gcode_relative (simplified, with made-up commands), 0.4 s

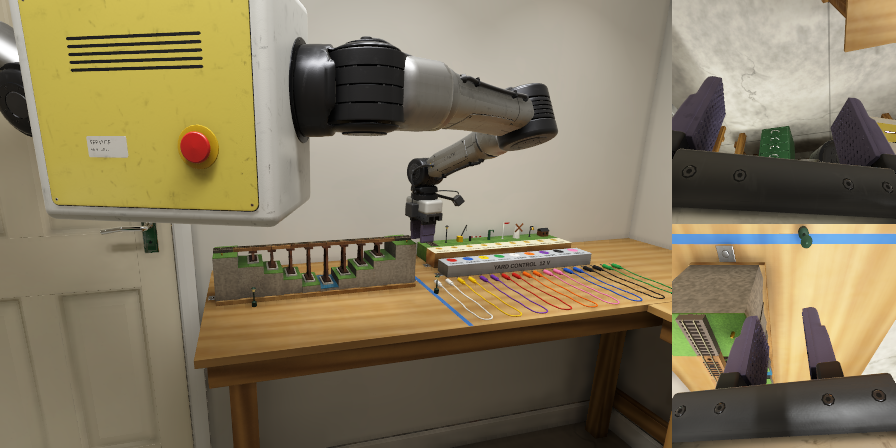R 561 -345 159, 0 1 -100, -84 -54 0, 32. L 302 409 602, 0 0 -100, 0 -100 0, 94. Base. Camera -502 -285 444, 96 16 -24, 16 -99 0

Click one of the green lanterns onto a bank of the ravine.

T1 G91 G1 X-12.4 Y-26.2 Z-58.6 A-0.3 B-0.1 C3.2 S25.4
